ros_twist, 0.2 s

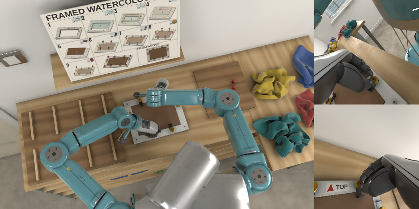R 594 -34 872, 0 0 -100, 79 -61 0, 7, tips 15 36 124, 24 57 125, 6 60 127. L 412 67 872, 0 0 -100, 24 97 0, 11, tips 15 -36 124, 23 -57 126, 7 -67 129. Base. Camera 65 119 2159, 35 -9 -93, -25 -97 0

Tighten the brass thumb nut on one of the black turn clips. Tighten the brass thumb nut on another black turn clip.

right_twist: {linear: {x: -0.003, y: -0.004, z: 0.005}, angular: {x: -0.02, y: 0.02, z: 1.44}}
right_gripper: {position: 0.007}
right_thumb: {thumb_x: 0.000, thumb_y: 0.000, thumb_z: 0.000}
right_index: {index_x: 0.000, index_y: 0.000, index_z: 0.000}
right_middle: {middle_x: 0.000, middle_y: -0.009, middle_z: -0.010}
left_twist: {linear: {x: -0.002, y: 0.002, z: 0.007}, angular: {x: 0.02, y: 0.01, z: 1.44}}
left_gripper: {position: 0.007}
left_thumb: {thumb_x: 0.000, thumb_y: 0.000, thumb_z: 0.000}
left_index: {index_x: 0.005, index_y: 0.000, index_z: 0.000}
left_middle: {middle_x: -0.005, middle_y: 0.039, middle_z: -0.015}
cmd_vel: {linear: {x: 0.000, y: 0.000}, angular: {z: 0.00}}
